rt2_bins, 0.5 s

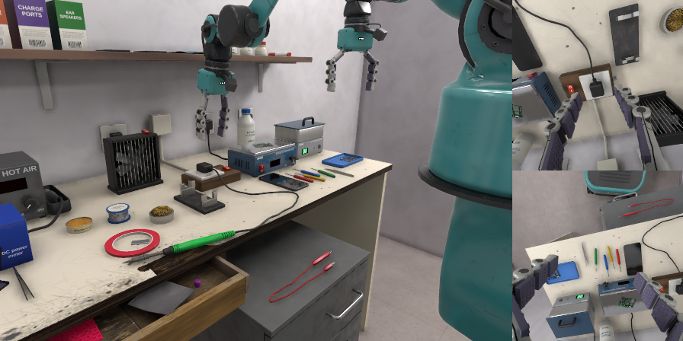R 574 -102 273, 0 0 -100, 14 99 0, 116. L 700 266 168, 16 5 -99, -29 96 0, 56. Camera -146 590 347, 84 -46 -31, -48 -88 1

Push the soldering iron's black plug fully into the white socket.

1 128 128 128 128 128 128 0 128 128 128 128 128 128 133
